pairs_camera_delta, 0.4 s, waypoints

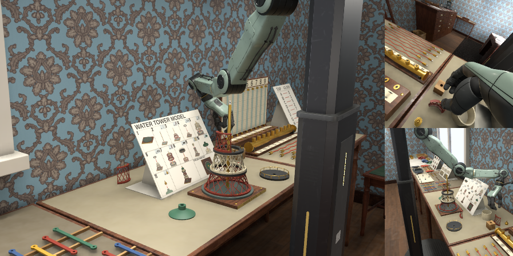R 151 1 1988, 6 88 47, 84 21 -50, 24, tips 19 35 149, 31 77 150, 8 78 150, -13 49 79. Base. Camera 1348, 1 -98 -22

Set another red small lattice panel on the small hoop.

position x=+0 y=+31 z=+8 grip=+1 thumb thumb_x=+0 thumb_y=+0 thumb_z=+0 index index_x=+0 index_y=+0 index_z=+0 middle middle_x=+0 middle_y=+0 middle_z=+0 ring ring_x=+0 ring_y=+0 ring_z=-1 | base forward=+0 left=+0 turn_left=+0.0
